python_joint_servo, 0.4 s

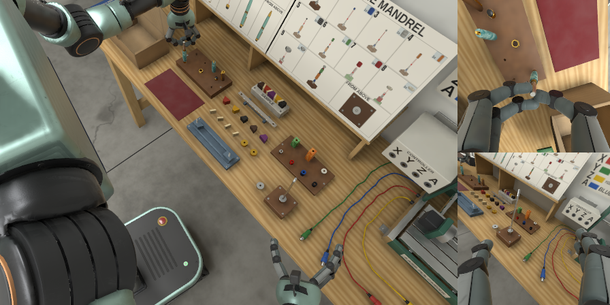R joints -41 58 102 -14 25 119, 408 -351 194, 75 55 -36, 66 -65 39, 126, tips 0 -75 146, 12 74 147, -12 74 147. L joints 20 24 71 21 -92 -22, 510 431 108, -1 4 -100, -97 24 1, 0, tips 0 8 131, 12 -10 132, -12 1 128. Torso joints 931. Base. Camera 170 -336 927, 27 35 -90, 84 -54 4
right.servo_j([-0.716, 1.010, 1.779, -0.252, 0.430, 2.078])
right.gripper.move(0.126)
right.move_thumb(0.000, -0.075, 0.146)
right.move_index(0.012, 0.074, 0.147)
right.move_middle(-0.012, 0.074, 0.147)
left.servo_j([0.350, 0.423, 1.236, 0.359, -1.613, -0.376])
left.gripper.move(0.000)
left.move_thumb(0.000, 0.008, 0.131)
left.move_index(0.012, -0.010, 0.132)
left.move_middle(-0.012, 0.001, 0.128)
torso.move(0.931)
base.move(0.000, 0.000, 0.000)

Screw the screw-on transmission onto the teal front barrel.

right.servo_j([-0.718, 1.011, 1.778, -0.246, 0.431, 2.074])
left.servo_j([0.344, 0.428, 1.258, 0.365, -1.627, -0.369])
left.move_thumb(0.000, -0.004, 0.123)
left.move_index(0.012, 0.010, 0.116)
left.move_middle(-0.012, 0.006, 0.123)
